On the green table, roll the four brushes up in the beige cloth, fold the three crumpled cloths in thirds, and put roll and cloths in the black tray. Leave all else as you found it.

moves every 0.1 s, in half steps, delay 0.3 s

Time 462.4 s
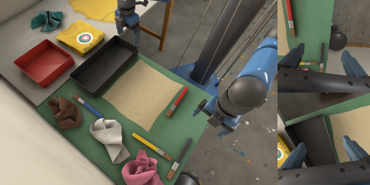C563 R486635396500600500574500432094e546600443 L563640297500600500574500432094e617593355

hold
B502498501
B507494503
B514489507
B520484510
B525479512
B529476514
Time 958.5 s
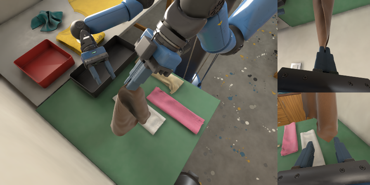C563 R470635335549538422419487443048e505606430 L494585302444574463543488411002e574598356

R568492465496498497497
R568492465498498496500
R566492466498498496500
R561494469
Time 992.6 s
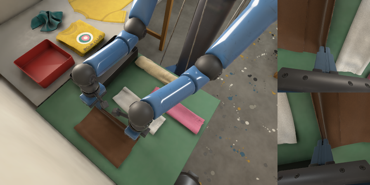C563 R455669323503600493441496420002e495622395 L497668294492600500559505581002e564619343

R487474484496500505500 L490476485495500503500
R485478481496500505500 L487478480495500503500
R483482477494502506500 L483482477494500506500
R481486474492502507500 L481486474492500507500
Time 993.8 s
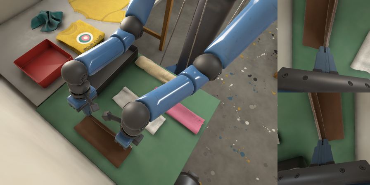C563 R447658311494598482441481421002e491615390 L488658282484598488557519580002e559613339

hold
hold
R494502494498500501500 L495502491498500501500
R491506487495502503500 L489504481496500502500
R485508481494502506500 L487506475495498503500
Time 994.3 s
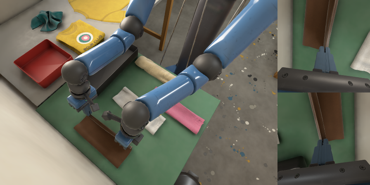C563 R447658312494598481441481421002e491615390 L488658282484598488557519580002e559613339

R483510477496500505500 L484510475495498503500
R483510477495500503500 L484510475496500505500
R485512481495500503500 L485512476496500505500
R485512481496500505500 L486514478495500503500
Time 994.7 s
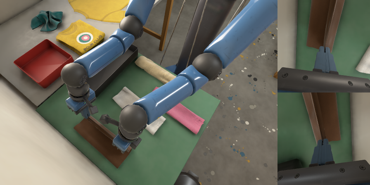C563 R444660308491597478441477422002e491615389 L486660278482597485556522579002e558611338

R483514482 L487514480
R486518483496502502500 L488516482496500502500
R487518484496502502500 L489518483
R488522486 L490522485496498502500
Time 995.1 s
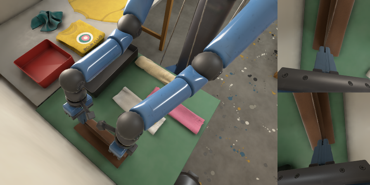C563 R441663303489596475442474423002e489611387 L482663273480596483556526579002e556606335

R488522486497500504500 L490522485496498502500
R491520491 L492520489496500502500
R493514492 L495514491
R495508496 L500510496
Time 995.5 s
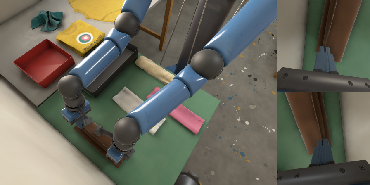C563 R438667300488596474441472424002e487607384 L480667270479596481555528579002e553600332

L501502497
hold
hold
R502498504500500500505 L503498501500500500510
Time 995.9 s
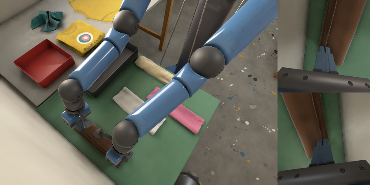C563 R437670298487596473442471424002e486604382 L478670268478595480555529578002e551595330

R502498504500500500508 L504498503500500500508
R500496504 L505500504
R503496505500500500513 L503498505500500500505
L502496504
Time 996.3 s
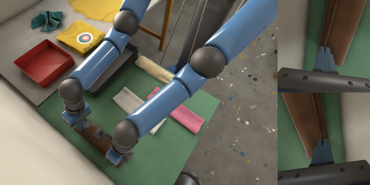C563 R437670299487595473442471424002e486605382 L479670268478595480555529578010e551596330

R504498503500500500505 L502498504500500500510
R500496500 L501498502
R499496498498500501504 L499496498498500501504
R498494496 L496496497
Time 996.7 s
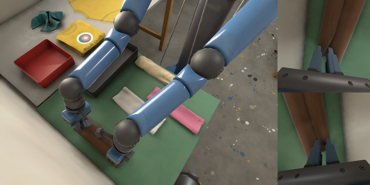C563 R438670299487595473442471424020e487606383 L479670269478595480555529578020e552598331

R497496495497500504500 L495496496498498501500
R493496490 L493494492496498502500
R492498489496500502500 L492496489495500503500
R489496483493500504500 L489498483496500505500
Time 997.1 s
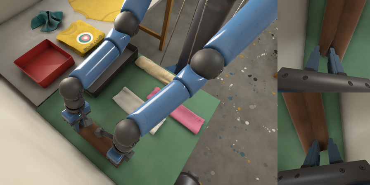C563 R437669299487595472442470424024e487606383 L479669268477595479555530578024e552599331

R488498482493500504500 L485498481494500506500
R488496482494500506500 L486496483493500504500
R491494487492500507500 L491494487493500504500
R494488494491502505500 L494486494492500507500
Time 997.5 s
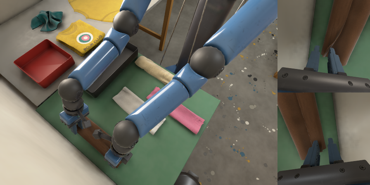C563 R435669296484594469443465426024e486604382 L477669265475594476553534577024e551595330

R500478500493502504503 L500480500494500506503
R502466504496500505500 L504468503493500504500
R505462504496500505500 L504460503495498503500
R506462506 L505464509
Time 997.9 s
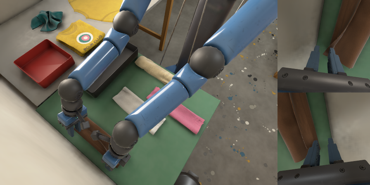C563 R433666293480591463444459428024e487606383 L475666263471591470552541575024e552598331

R509468513502500499500 L508466514502500499500
R514470522505500497500 L517472523505502497500
R519474526506498494503 L519472526507502496503
R521478525506498494500 L521478525506500494500
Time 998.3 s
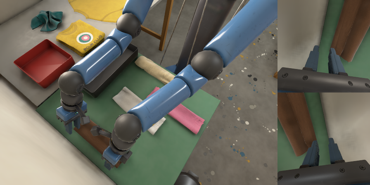C563 R434659295478590461445456429027e488609385 L476659264470590468551543575027e554603334

R516484521505500497500 L516484521504500495500
R508492511504500498500 L509494513
hold
R500500500 L500500500
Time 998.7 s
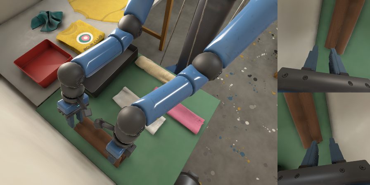C563 R439653300482592466444461427030e490613388 L480653270473592473553538576030e557609336

hold
R500498500
R500496500 L500498500
Re499506498 Le499506498
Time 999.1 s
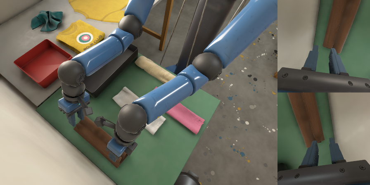C563 R439653301482592466444462427030e490613388 L480653270473592473553538576030e557609337

Re498514496 L500498500e498514496
Re497520495 Le496520497
Re497522495 Le495524496
Re496526493 Le495526496
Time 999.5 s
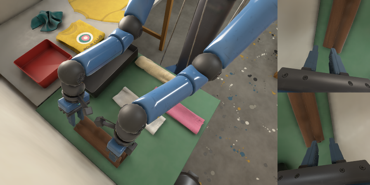C563 R439653301482592466444462427030e490615388 L480653270473593473553537576030e557611336

Re496528493 Le494528494
Re495528491 Le494528494
Re495528491 Le494528494
Re495526491 Le493528495
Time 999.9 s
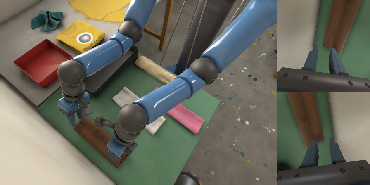C563 R439653301482592466444462427030e489619387 L480653270473593473553537576030e556615336

Re495526491 Le492526493
Re495524491 Le493524495
Re495520491 Le494520494
Re496516493 L500500500e495516496
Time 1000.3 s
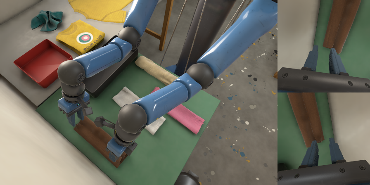C563 R439653301482592466444462427030e488625385 L480653270473592473553538576030e555621335

L500500500e496512497
R500502500 Le499506498
hold
R501500502
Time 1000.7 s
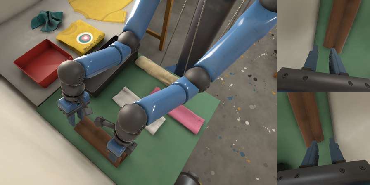C563 R439653301482592466444462427030e487630383 L480653270473592473553538576030e554626334

hold
hold
R500502500502500499496 L501504502502500499496
R504514503508500493500 L501514506510500497500
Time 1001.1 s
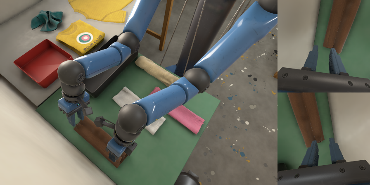C563 R439653301482592466444462427030e487630383 L480653270473592473553538576030e554627334

R508526507515500490500 L502526512519502494500
R510538510521498484500 L504538516525502491500
R510542510523498483496 L504542516527502490496
R508540511521498484500 L504540516524502489500
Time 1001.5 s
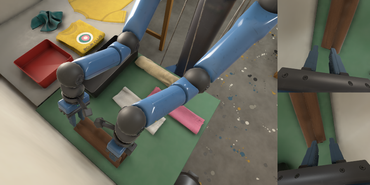C563 R439655301485594470442467425026e487629383 L480655271475594478554533578026e553626333

R507536510518498488496 L504536511520504491496
R504530507513500491500 L502530508514502492500
R502526504510500493496 L500524504511500494496
R501524502506500494500 L500522504507502496500
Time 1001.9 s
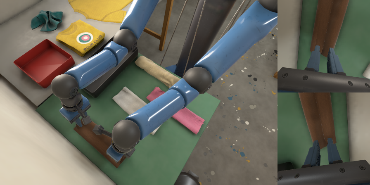C563 R441664303497599486441487420018e484623379 L481664275482598496557513581018e552619329

R501520502505500497496 L502520504504502495496
R502516504504500498500 L501516502504500495500
R503510501502500499497 L501510502504500498497
R501506502502500499500
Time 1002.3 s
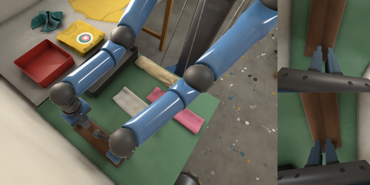C563 R442670304502600493440496420010e483617376 L481670276487599504558505581010e549612326

R500500500 L500500500500500500497
R500498500500500500497
L500498500500500500507
R500500500500500500507
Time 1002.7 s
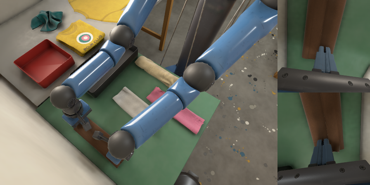C563 R442672304503600495440498420004e482615376 L482672276488599506559502581000e548607325

hold
R500502500 L501502502
R501504502500500500497 L501504502
R501504502 L500504500500500500497
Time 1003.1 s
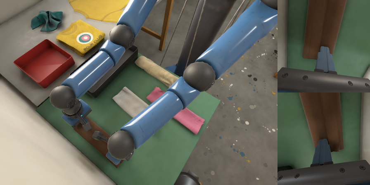C563 R442672304503600495440498420000e482615375 L481672276488599506559502581000e548607325

R500506500 L498504501
R500506500500500500506
R502504499500500500510 L500504500500500500510
R501504497500500500507 L499504498500500500507
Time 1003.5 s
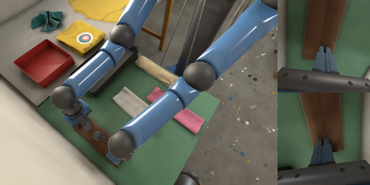C563 R442673304503600495441498420004e482615376 L481673276488599506559502581004e548607325

R498504496500500500510 L499504498500500500510
R498506496 L496504497
R498506496500500500507 L495504496
R496504497 L496506497498500501508
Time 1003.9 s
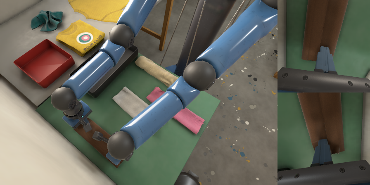C563 R442674304503600495440498420000e482614375 L481674276488599506559502581006e548605325

R496504497500500500514 L499506498500500500509
R498506496
R498504496
hold
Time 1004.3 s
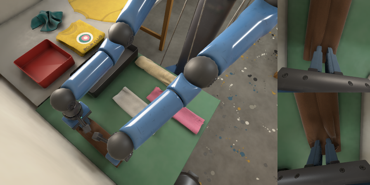C563 R441674303503600495441498420018e481611374 L481674275488599505559503581019e546598323

hold
hold
R499506498497500499504 L500504500500500500504
R498506496
R496506497500500500500 L500506500
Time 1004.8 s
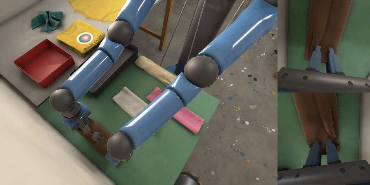C563 R441674303503600495441498420018e481609373 L481674275488599506559503581019e546598323

hold
hold
hold
hold
